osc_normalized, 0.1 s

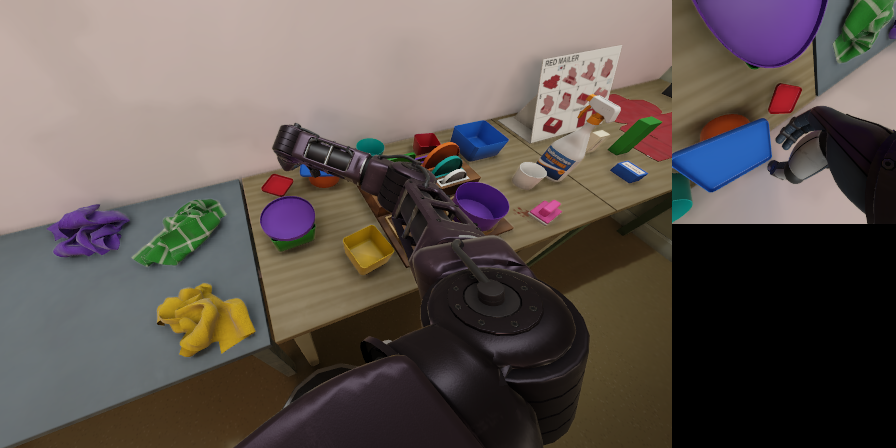R 648 -312 161, 42 -79 -45, 49 61 -62, 24, tips 13 21 104, 19 57 105, 5 57 105, -8 33 56, -18 33 50. Base. Head -36 53. Camera 111 -46 628, 48 -35 -80, -59 -81 0

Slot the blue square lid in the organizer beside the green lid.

[-0.021, -0.028, -0.012, -0.090, 0.085, 0.120, 0.42, 0.000, 0.000, 0.000, 0.000, 0.000, 0.000, 0.000, 0.000, 0.000, 0.000, 0.000, 0.000, 0.000, 0.000, 0.000, 0.000, 0.000, 0.000, 0.000, 0.000]
